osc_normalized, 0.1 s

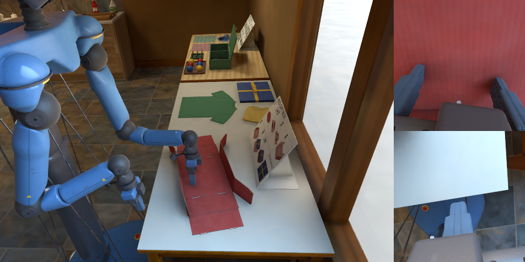R 278 -157 120, 17 0 -98, 0 -100 0, 0. L 462 127 20, 1 0 -100, 0 -100 0, 94. Base. Camera 593 -882 974, -8 82 -56, 100 5 -6

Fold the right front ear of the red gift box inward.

[0.000, 0.000, 0.000, 0.000, 0.000, 0.000, 1.00, 0.006, 0.040, 0.001, 0.005, 0.005, 0.014, -1.00, 0.000, 0.000, 0.000]
